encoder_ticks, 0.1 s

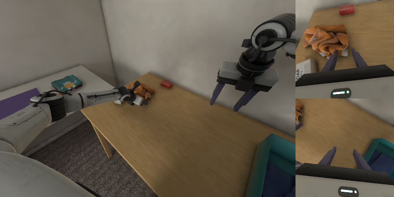R joints 108 19 -102 78 -81 82 -124, 567 -82 1029, 20 0 -98, 2 -100 0, 71. L joints 57 44 -78 64 51 -31 27, 693 344 770, 67 -5 -74, -14 -99 -5, 57. Torso joints 369. Base. Head 26 41. Camera 145 36 1346, 68 33 -66, 44 -90 0
3282,2261,889,2930,1122,2981,640,71,2697,2545,1165,2781,2630,1696,2354,57,369,0,0,2048,2342,2517

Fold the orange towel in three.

3281,2260,889,2927,1122,2982,639,71,2697,2540,1163,2770,2643,1699,2343,51,368,0,0,2048,2341,2518
